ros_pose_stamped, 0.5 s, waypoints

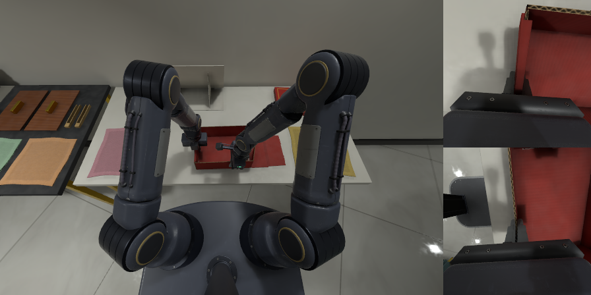R 368 -46 56, 3 21 -98, 100 3 4, 2. L 459 122 24, 0 1 -100, 4 -100 -1, 9. Base. Head 0 60. Camera 38 0 776, 50 0 -87, 0 -100 0
right_pose: {position: {x: 0.3677, y: -0.0457, z: 0.0564}, orientation: {x: -0.689, y: -0.717, z: -0.085, w: 0.062}}
right_gripper: {position: 0.0023}
left_pose: {position: {x: 0.4594, y: 0.1222, z: 0.0244}, orientation: {x: -1.000, y: -0.018, z: 0.000, w: 0.003}}
left_gripper: {position: 0.0092}
base: {forward: 0.0000, left: 0.0000, turn_left: 0.000}
head: {pan: 0.000, tilt: 1.045}

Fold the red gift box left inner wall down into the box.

right_pose: {position: {x: 0.3674, y: -0.0452, z: 0.0564}, orientation: {x: -0.690, y: -0.716, z: -0.083, w: 0.063}}
right_gripper: {position: 0.0031}
left_pose: {position: {x: 0.4596, y: 0.1220, z: 0.0093}, orientation: {x: -1.000, y: -0.016, z: 0.001, w: 0.003}}
left_gripper: {position: 0.0080}
base: {forward: 0.0001, left: 0.0000, turn_left: 0.000}
head: {pan: 0.000, tilt: 1.044}
